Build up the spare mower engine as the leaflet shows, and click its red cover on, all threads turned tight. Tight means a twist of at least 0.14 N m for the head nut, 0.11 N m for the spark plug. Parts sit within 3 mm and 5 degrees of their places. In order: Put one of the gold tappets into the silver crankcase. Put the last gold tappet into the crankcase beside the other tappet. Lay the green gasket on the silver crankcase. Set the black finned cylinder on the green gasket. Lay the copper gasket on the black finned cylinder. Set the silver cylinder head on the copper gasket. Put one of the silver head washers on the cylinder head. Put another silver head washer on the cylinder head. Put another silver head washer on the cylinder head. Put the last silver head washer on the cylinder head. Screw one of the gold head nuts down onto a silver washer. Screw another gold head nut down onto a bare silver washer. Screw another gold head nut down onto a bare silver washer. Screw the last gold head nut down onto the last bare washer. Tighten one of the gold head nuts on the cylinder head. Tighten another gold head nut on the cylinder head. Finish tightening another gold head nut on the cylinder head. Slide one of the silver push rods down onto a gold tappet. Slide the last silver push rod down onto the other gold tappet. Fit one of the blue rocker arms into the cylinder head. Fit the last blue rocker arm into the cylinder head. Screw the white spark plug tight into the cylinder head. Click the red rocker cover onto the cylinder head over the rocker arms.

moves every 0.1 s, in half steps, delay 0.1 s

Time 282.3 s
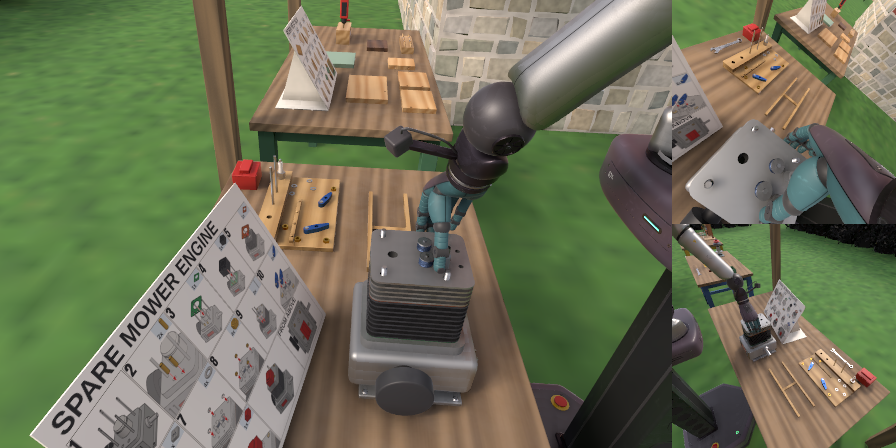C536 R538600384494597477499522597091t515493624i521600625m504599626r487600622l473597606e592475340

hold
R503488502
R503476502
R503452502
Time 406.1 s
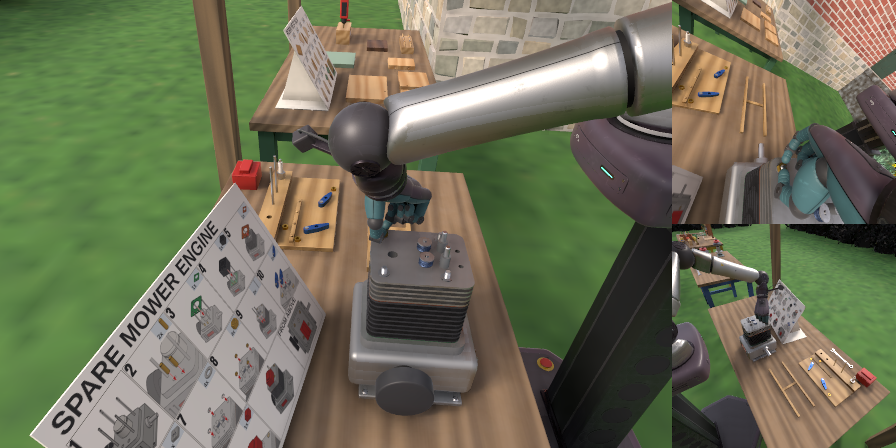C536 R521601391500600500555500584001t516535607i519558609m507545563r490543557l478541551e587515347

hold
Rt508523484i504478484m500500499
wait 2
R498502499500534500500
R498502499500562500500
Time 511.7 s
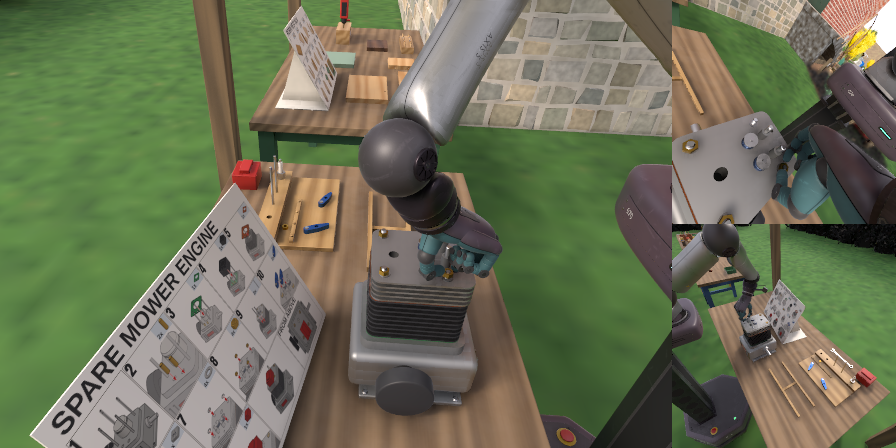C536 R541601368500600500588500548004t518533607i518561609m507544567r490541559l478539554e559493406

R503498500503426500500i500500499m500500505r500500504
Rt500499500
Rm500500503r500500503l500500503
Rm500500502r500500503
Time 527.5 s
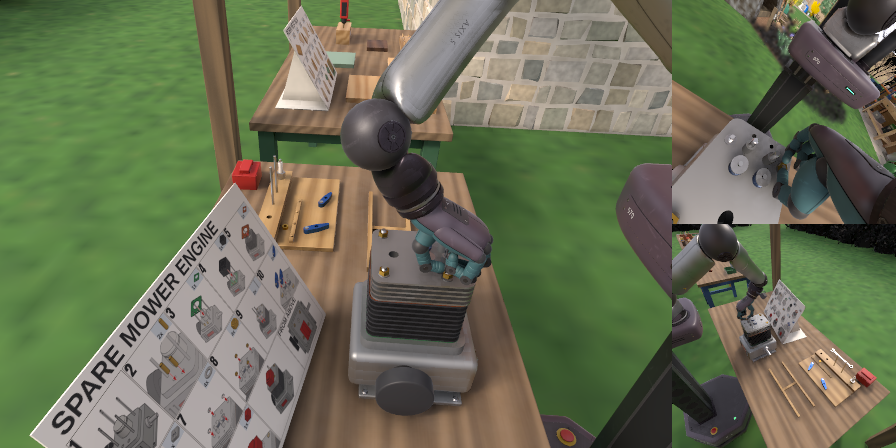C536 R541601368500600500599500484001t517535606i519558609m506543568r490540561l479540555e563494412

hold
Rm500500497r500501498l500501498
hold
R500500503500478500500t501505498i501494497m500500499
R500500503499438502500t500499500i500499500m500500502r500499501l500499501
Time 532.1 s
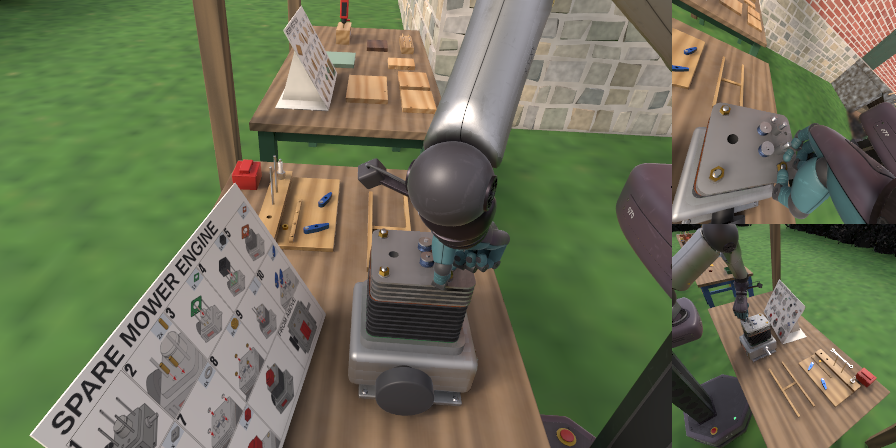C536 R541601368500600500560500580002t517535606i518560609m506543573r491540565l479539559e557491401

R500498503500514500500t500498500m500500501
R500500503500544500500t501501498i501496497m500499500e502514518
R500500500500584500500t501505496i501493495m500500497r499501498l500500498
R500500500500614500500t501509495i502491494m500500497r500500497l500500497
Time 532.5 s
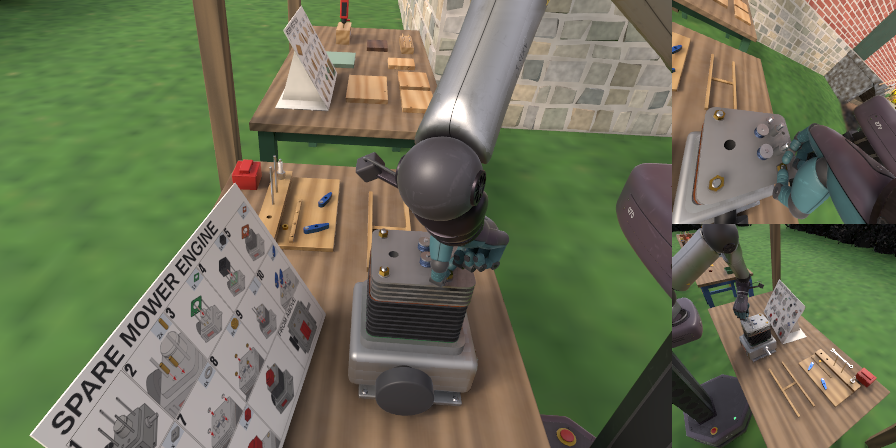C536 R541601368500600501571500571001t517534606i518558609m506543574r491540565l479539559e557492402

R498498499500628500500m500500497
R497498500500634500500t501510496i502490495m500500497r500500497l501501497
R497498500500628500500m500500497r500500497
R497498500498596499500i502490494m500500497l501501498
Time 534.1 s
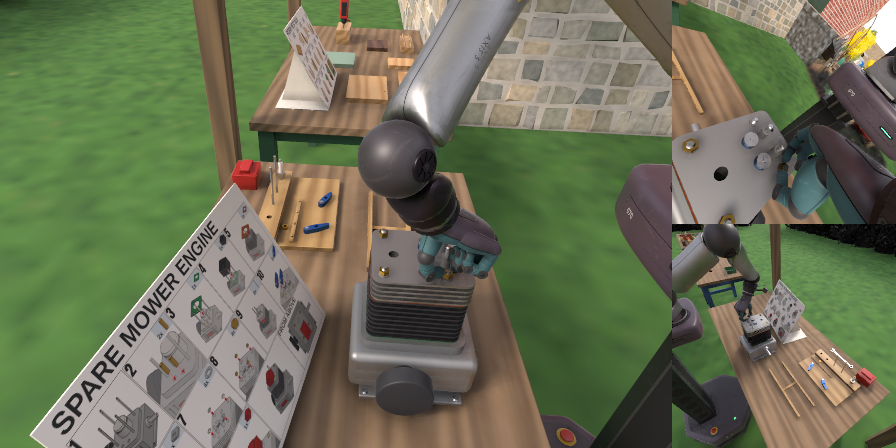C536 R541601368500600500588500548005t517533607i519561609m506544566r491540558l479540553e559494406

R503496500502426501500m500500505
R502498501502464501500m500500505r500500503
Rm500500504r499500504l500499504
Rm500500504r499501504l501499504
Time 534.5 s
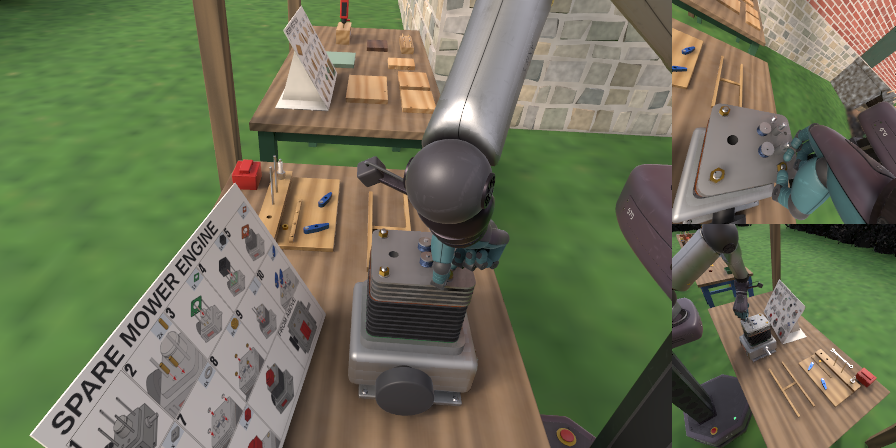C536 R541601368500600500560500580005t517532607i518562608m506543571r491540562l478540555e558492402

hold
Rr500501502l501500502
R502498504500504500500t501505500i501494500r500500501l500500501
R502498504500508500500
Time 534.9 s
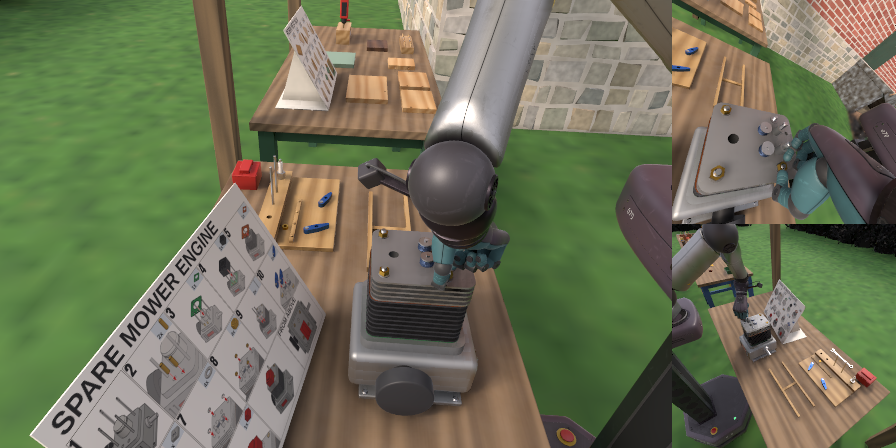C536 R541601368500600500559500580005t517532607i518562609m507543573r490540565l479539559e558492402

R500498503500532500500t500504500i501494499
R500498503500568500500t500498500i501493499
R499500502500604500500t500498499i500497498
R497500500500624500500t501503497i501495496m500500499r500500499l501500499e515520548
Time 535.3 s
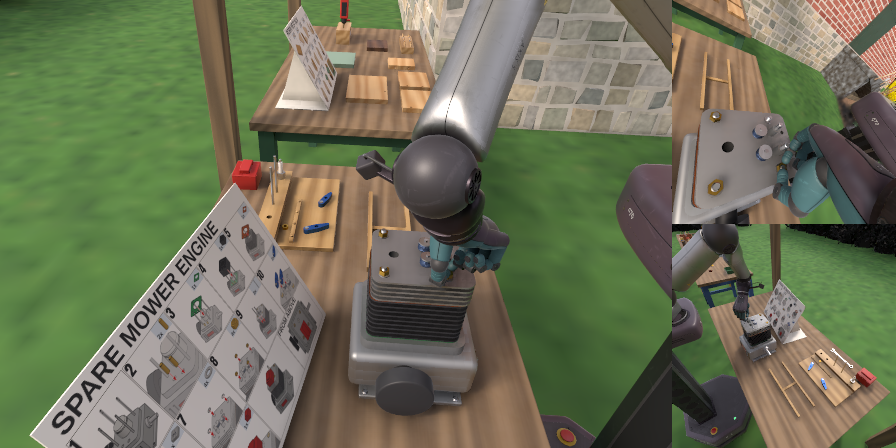C536 R541601368500600500575500566002t517533607i519557610m506543574r490540566l478539560e558492403

R496500499500634500500t501508496i501492495m500500497r500500497l501500497
R496500499498636499500t501510495i502490494
R497498500498616499500m500500497r500500497l501500497
R497500500500576500500t501509495m500500497r500500497l501500497
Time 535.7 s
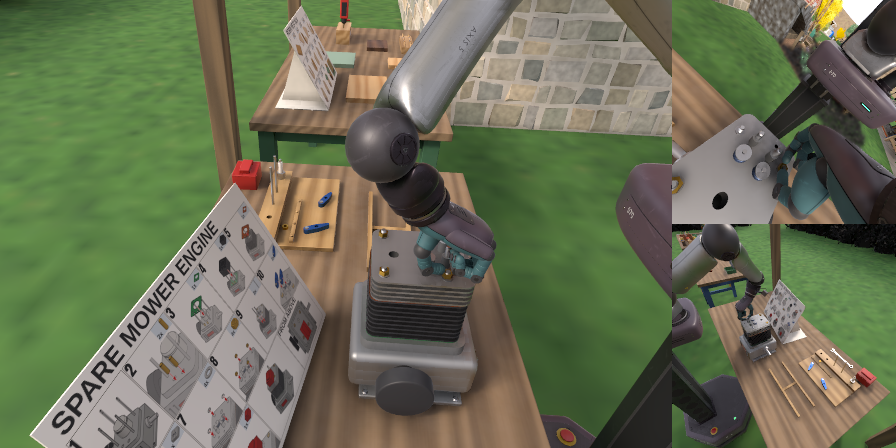C536 R541601368500600500600500502002t517534606i518558609m506544571r490540563l479539557e561494410

R497498500500538500500m500500497
Rm500500497r500500497l500500498
Rm500500497r500501497l500500498
hold
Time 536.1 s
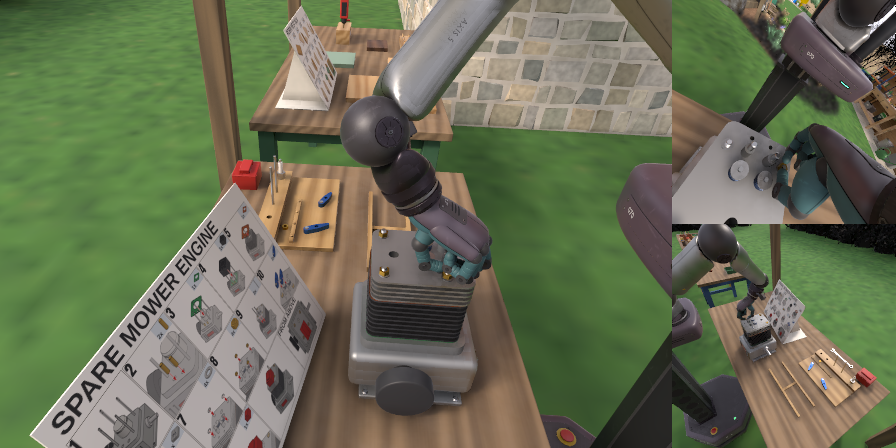C536 R541601368501600500598499479002t518534606i518558609m506544568r490540560l479539554e564494414

R499500502499494502500t501506497i502491495m500500498
R500500503499460502500t500502499i501497498m500500501r500499501
R500500503500418500500t500499500i500501500l500500501
R502498501500384500500t500496501i499503500
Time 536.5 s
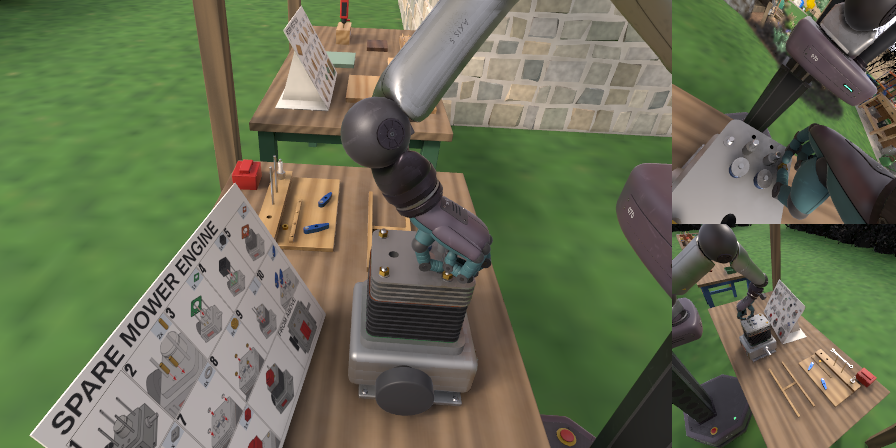C536 R541601368500600500599500489001t518534606i519558609m506544566r491540559l479539553e564495413

R503498500500368500500t500496501
R504498501502364501500t500499500
R504498501502370501500i500502500m500500502r500500502l500500502
R503498500502404501500i500501499m500500504l500500503
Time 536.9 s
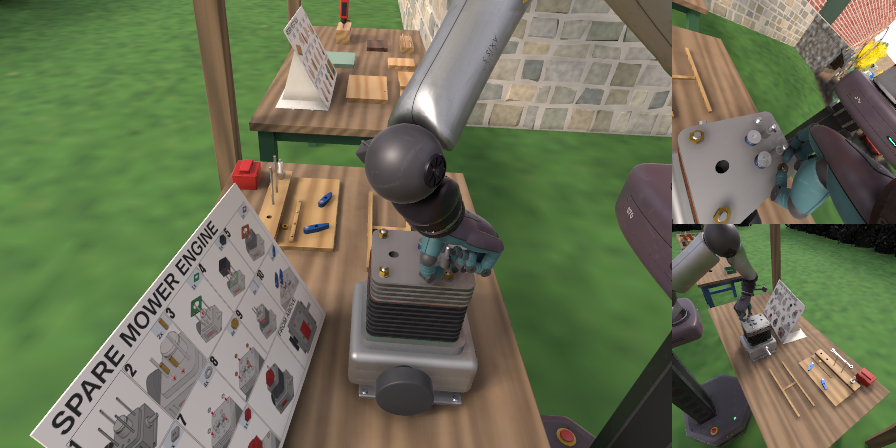C536 R541601368500600500583500556006t518531607i518561609m506544567r491540560l479539554e558494406

Rm500500505l500500503
Rt499500500m500500504r500501504l500500503
Rm500500503r499501504l501500503
Ri500499499
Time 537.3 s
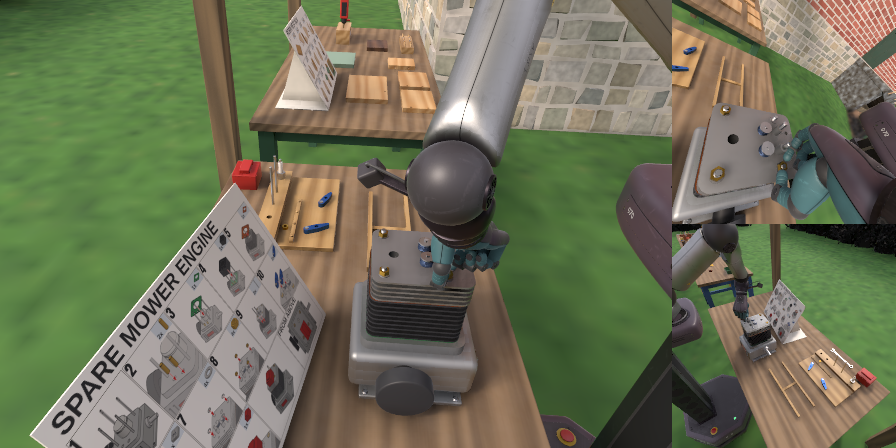C536 R541601368500600500560500580005t518532606i518562609m507543572r491540563l478539558e557491401

hold
Rt500505500i501494499m499500501r500500501
R502498504500504500500
R502498504500514500500i501494500e500508510
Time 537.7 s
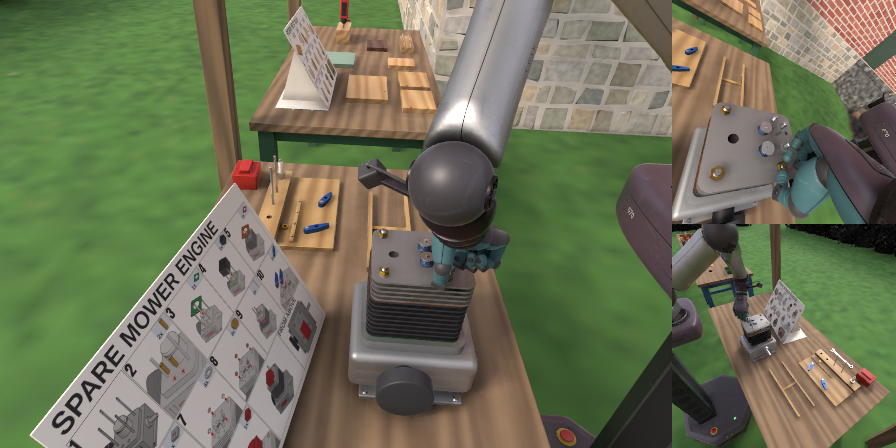C536 R541601368500600500560500580002t517534606i518559608m506543574r490540566l479539559e557491401

R499498504500550500500i500494500
R498500503500588500500t500498499i500498499
R499502502500618500500t501502497i501495496m500500499r500500499l500500499
R498502499500630500500t502506495i502492494m500500497r500500497l500500497
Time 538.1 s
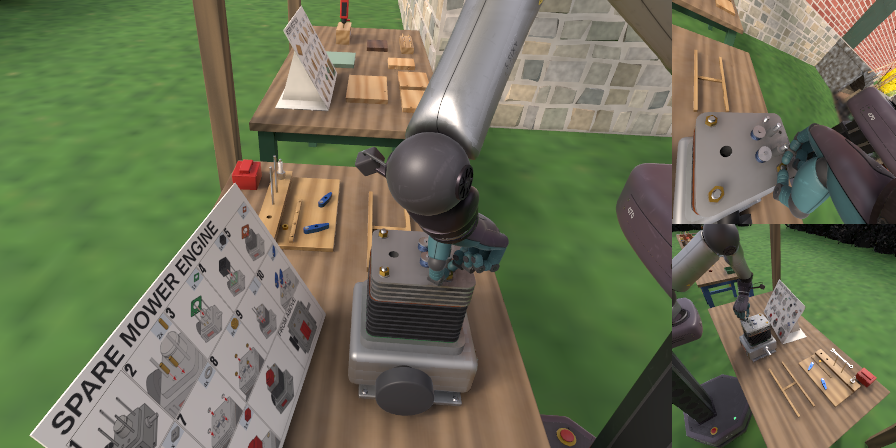C536 R541601368500600501580500561002t517533607i518558609m506543574r490540566l479539559e558493403

R498500499500636500500t502510495i502490494
R497498500498630499500m500500497r500500497
R496498502498598499500m500500497r500500497l501501498
Rt500509496m500500497l501501498
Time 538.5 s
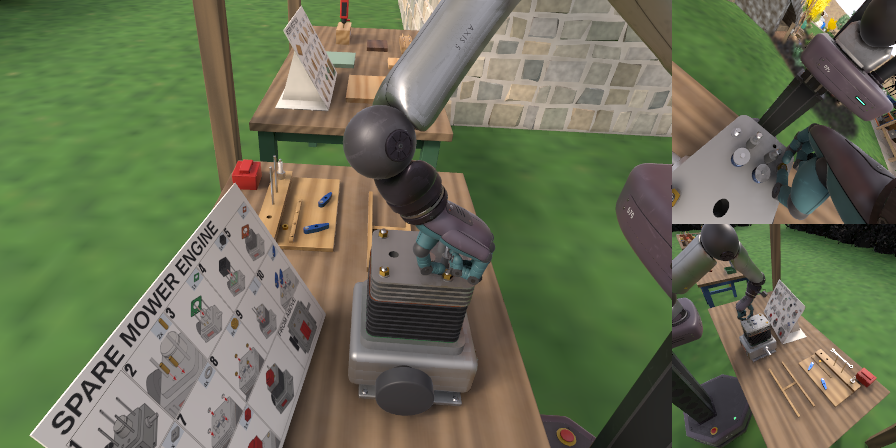C536 R541601368500600501600500494001t518534606i518558609m506543571r490540563l479539556e562494411

Rm500500497r500500497l501501498
Rm500500497r500500497l500500498
hold
Ri502489493m500500497r500501497l500500498
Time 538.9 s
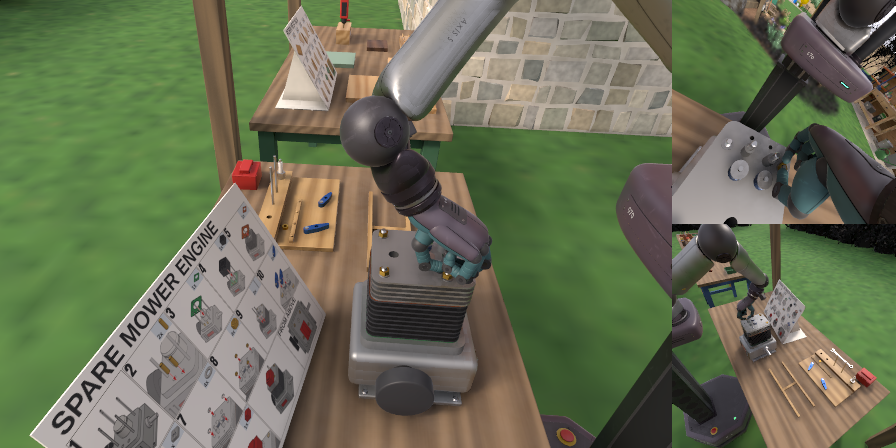C536 R541601368501600500598499479001t518534606i518558609m506543567r490540560l479540554e564494414

R500500503502480501500t500504498i501494497m500500499r500500499l500500499
R500500503502438501500t500499500i500499500m500500501r500500501l500500501
R502500501500400500500t500497500i500502500m500500502
R503500500500376500500t500496501i499503500e463502455
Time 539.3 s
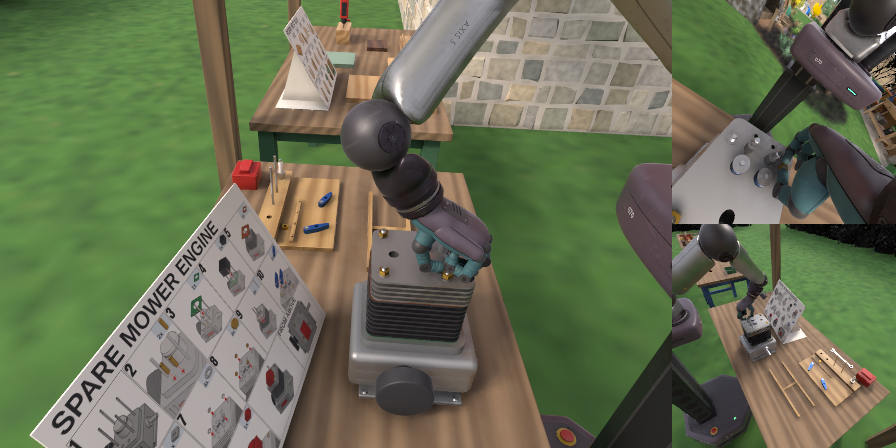C536 R541601368500600501600500496001t518534606i518558609m506543566r490540559l479540553e563494412

R503498500500366500500t500499500i500503500
R504498501500362500500
R504498501500384500500i500501499m500500504r500500502l500500502
R504498501500426500500m500500505r500500504l501499504
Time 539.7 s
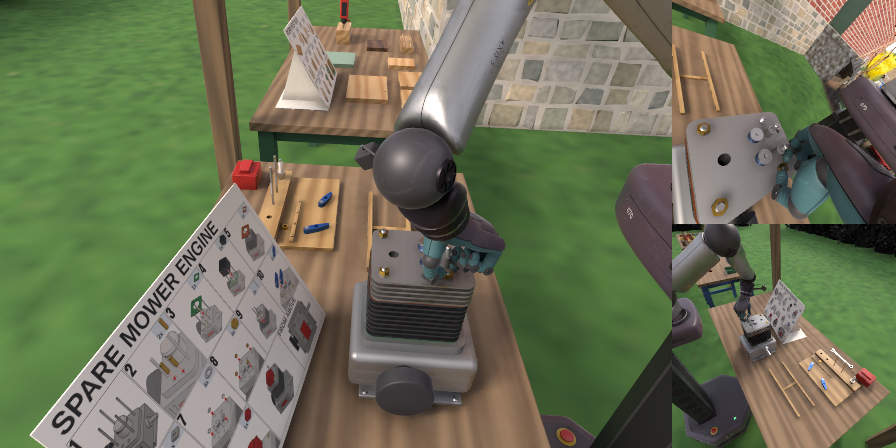C536 R541601368500600500577500564004t518533606i518562609m506543567r490540559l478540554e558494405

Rm500500505
Rm500501504r500500504l501499503
Rl500500502
hold
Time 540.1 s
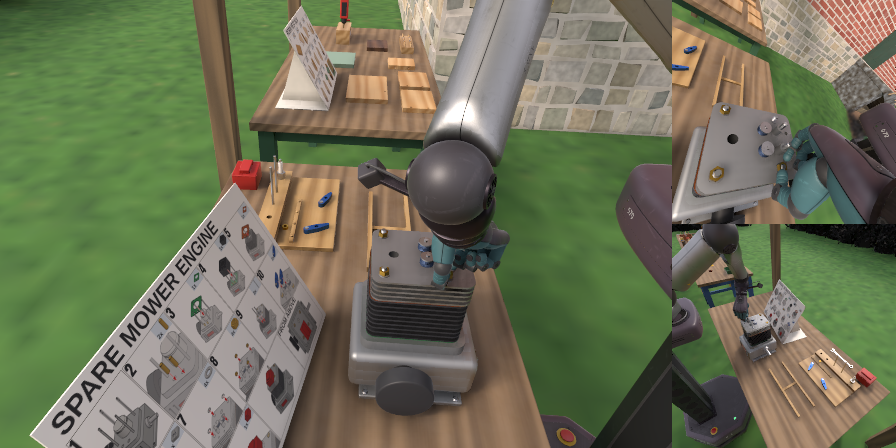C536 R541601368500600500560500580005t518533606i518562609m506543573r490540564l479539558e558492402

Rm500500501r500500501
R500498503502504501500t500504500i501494499m500500501
R500498503502508501500
R500498503500530500500i501494499
R499498504500568500500i501494500
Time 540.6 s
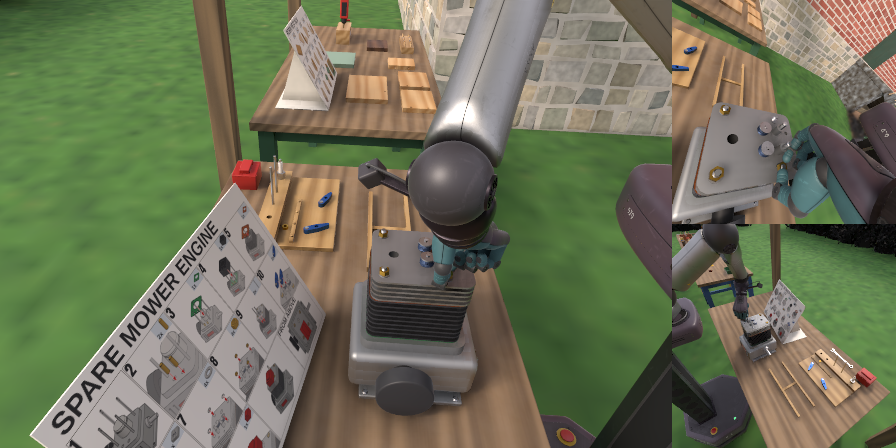C536 R541601368500600500560500580001t518534607i519559608m507543574r491540566l478539559e557492402

R499500502500604500500t500499499i500498499
R497500500500626500500t501503497i500496497m500500499r500500499l500500499e517520546
R497500500500634500500t502507495i501493494m500500497r500500497l501500497
R497500500498636499500t502509495i502491494
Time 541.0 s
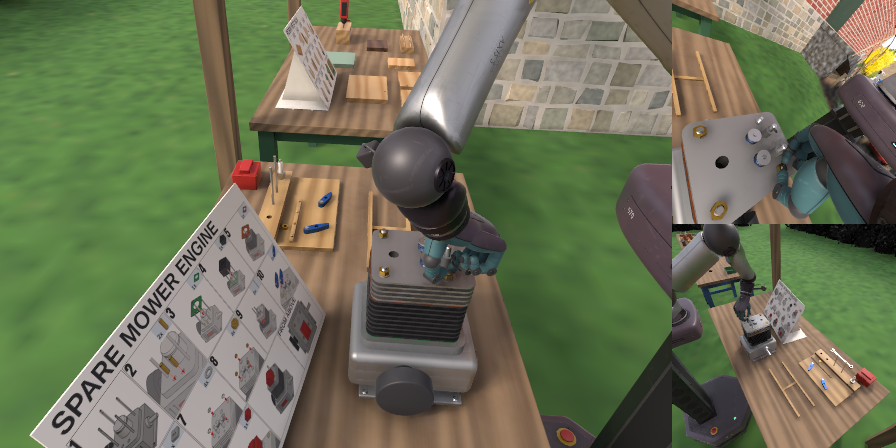C536 R541601368500600501584500554002t517533607i519557609m506544574r491540566l479539559e559494406

R497498500498616499500i502490494m500500497r500500497
R499498502498576499500t501509496i502489494m500500497r500500497l500500498
R499498502500540500500m500500497l500500498
Rm500500497r499500497l500501498
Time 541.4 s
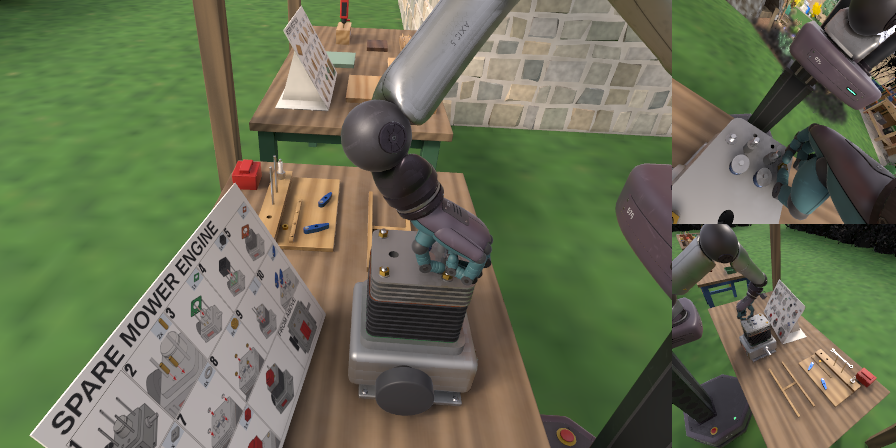C536 R541601368500600500599500484001t518534606i518558609m506544570r491540562l479539556e564495413

Rm500500497r499500497l501501498
hold
R499498502500494500500t501507497i502491495m500500498l500500499
R500498503500458500500t500502499i500497499m500500501r500500501
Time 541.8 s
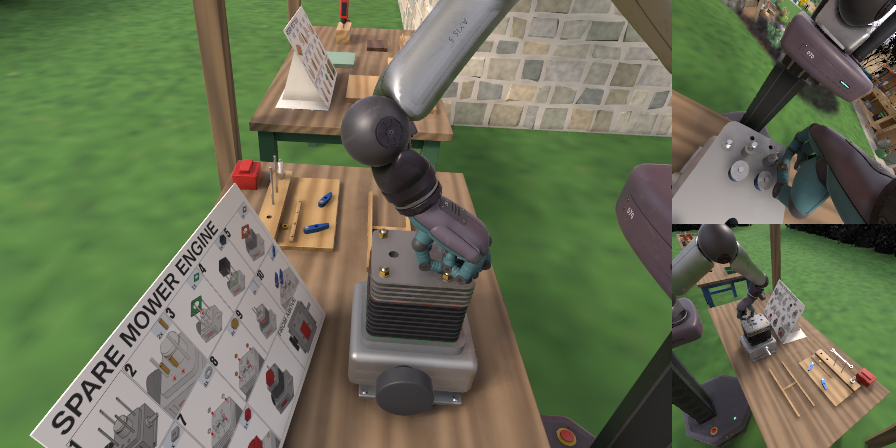C536 R541601368500600500598500478001t518534606i518558609m507544567r490540559l479540553e565495414

R502500501500418500500t500499500i500501500l500500501
R502500501500386500500t500496500i500503500
R503500500500370500500
R504498501500364500500t500499500
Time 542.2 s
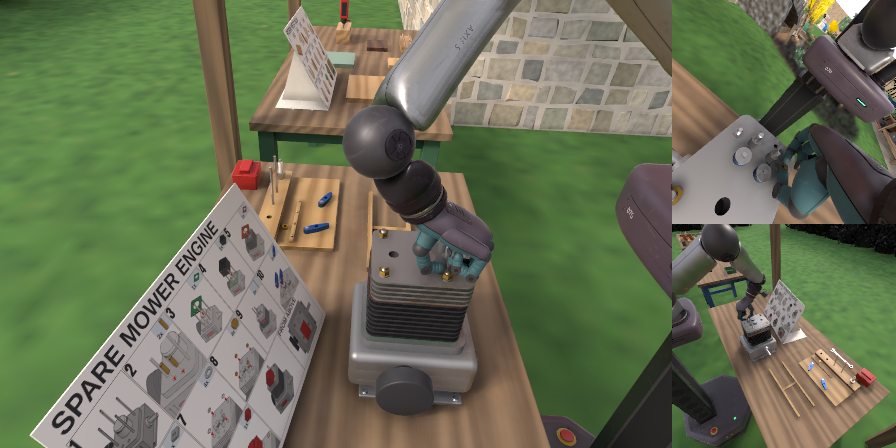C536 R541601368500600500599500513003t518533606i518559609m507544567r490540560l479540554e561495410

R504498501500370500500i500502499m500500503r500500502l500500502e483486459
R504498501500404500500i500501499m500500504l501499503
R502498501m500500505r500500502l501498503
R502498501m500500504r500500502l501499503
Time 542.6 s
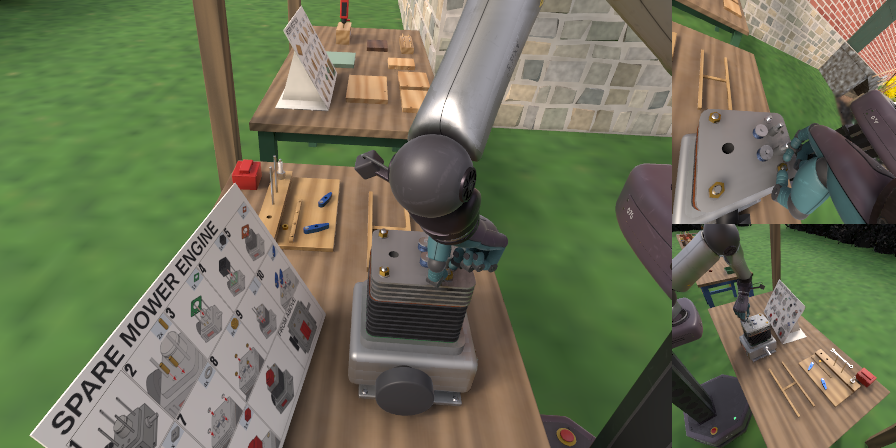C536 R541601368500600500567500574005t518532606i518562608m507544570r490540561l478540556e558493403

R500498503502494501500r500501504l500500503
hold
hold
hold
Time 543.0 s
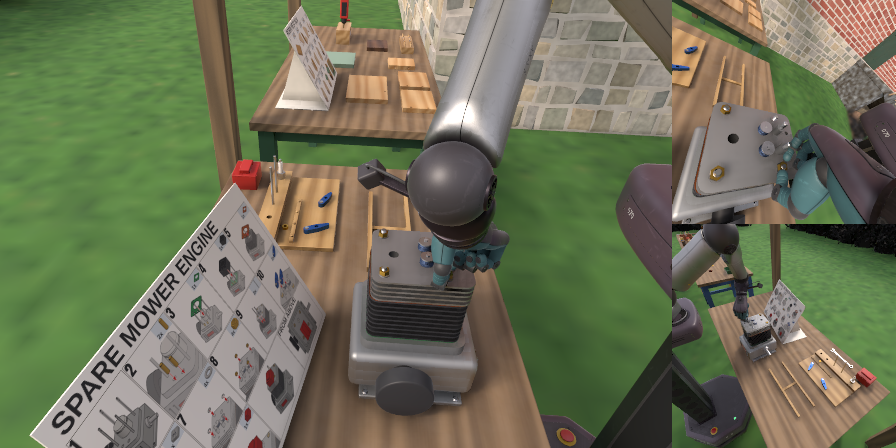C536 R541601368500600500560500580005t518532606i518562608m507543574r490540565l478539559e557492402

R500496503500506500500t500505500i501494499
R500496503500510500500
hold
R500496503500514500500i500494500
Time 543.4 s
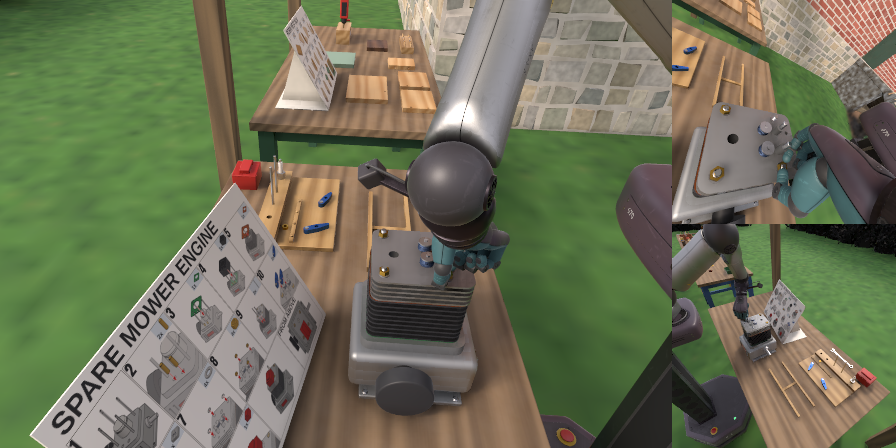C536 R541601368500600500561500579001t518535606i519559608m507544574r490541566l478539560e557492402

R500500503500544500500
R499502502500584500500t499502499i500496499
R500502500500614500500t501503497i501496496l500500499
R498502499500630500500t502507495i502493494m500500497r500500497l501500497e522520549
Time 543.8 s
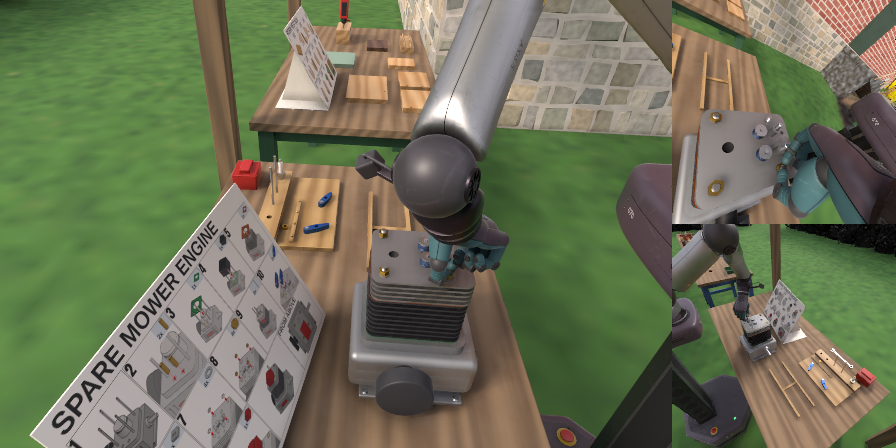C536 R541601368500600500575500566001t517534608i518557610m507544574r490541566l479539560e558493403

R497500500500636500500t502509494i502490493
R497498500500632500500t502509495i502490494m500500497r500500497
R496498502498598499500m500500497r500500497l501500497
Rm500500497
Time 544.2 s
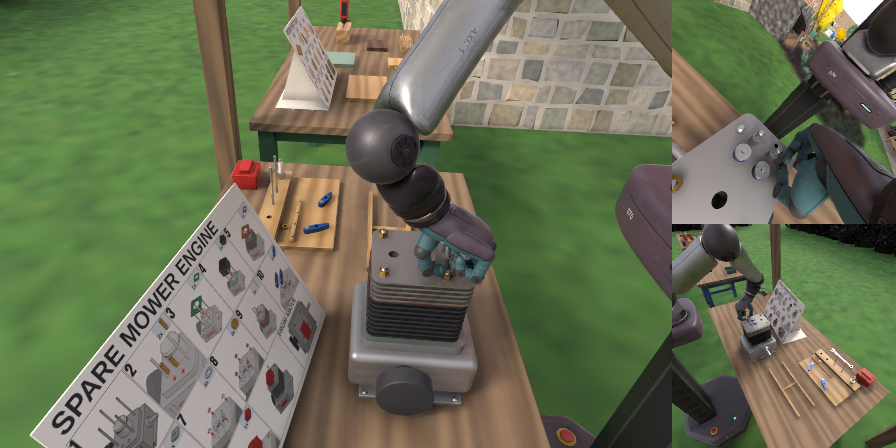C536 R541601368500600501600500502001t517534606i518558608m507544571r490540563l479539557e562495411

Rm500500497r500500497
Rm500500497r500500497l500500498
hold
Rm500500497r500501497l500501498
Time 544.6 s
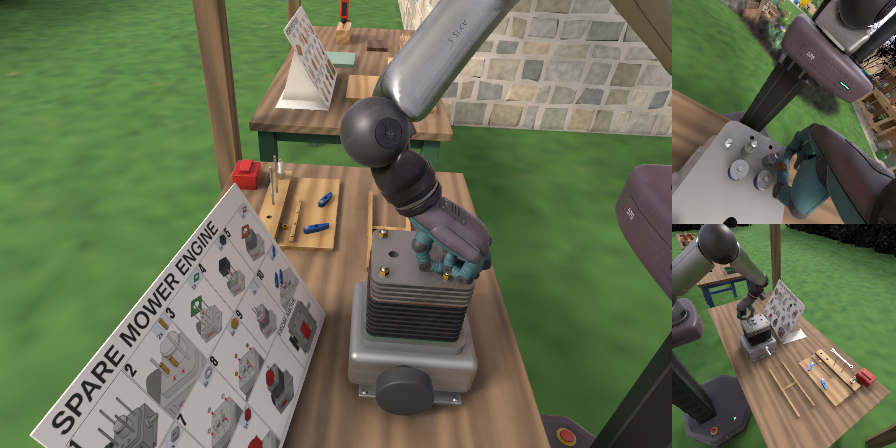C536 R541601367501600500598499479001t517534606i519558608m507544568r490540560l480539554e564495414

R499498502502480501500t501504498i501494497m500500499r500500499l500500499
R500498503502440501500t501500500i500499500m500500501r500500501l500500501
R500498503500400500500t500498500i500502500m500500502
R503500502500376500500t500497500i500503500
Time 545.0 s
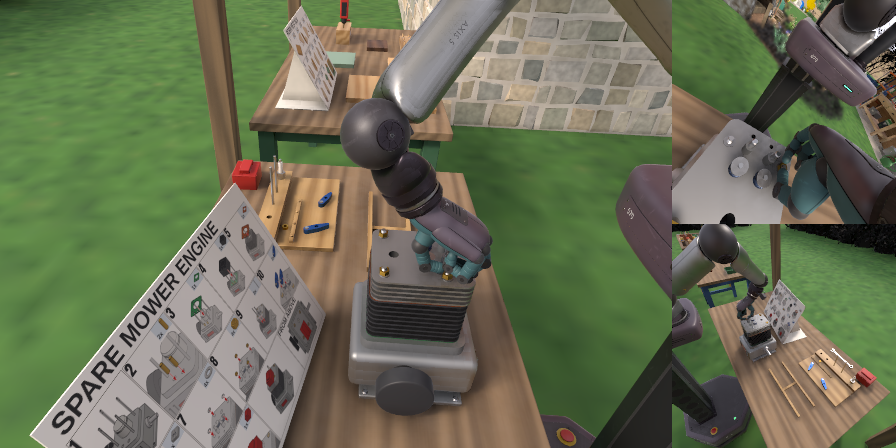C536 R541601368500600500599500489001t518534606i519558609m507544566r491540558l479539553e563495413

R503500502500366500500t500498500
R504498501500362500500i500503500m500500502r500500501l501500501
R503498500500384500500i500501499m500500504r500500503l501499502
R503498500500426500500m500500505r500500504l500499503
